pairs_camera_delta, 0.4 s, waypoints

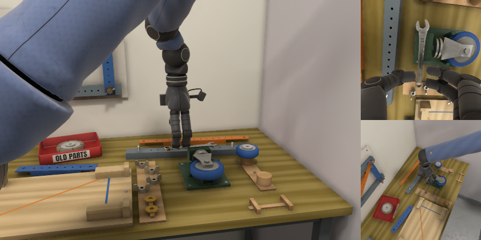R -6 72 943, 2 97 26, 17 25 -95, 20, tips 0 -23 159, 15 20 160, -15 20 160. Base. Camera 434, -2 -95 -30

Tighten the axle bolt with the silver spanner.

position x=+0 y=+3 z=+2 grip=+1 thumb thumb_x=+0 thumb_y=+0 thumb_z=+0 index index_x=+0 index_y=+0 index_z=+0 middle middle_x=+0 middle_y=+0 middle_z=+0 | base forward=+0 left=+0 turn_left=+0.0
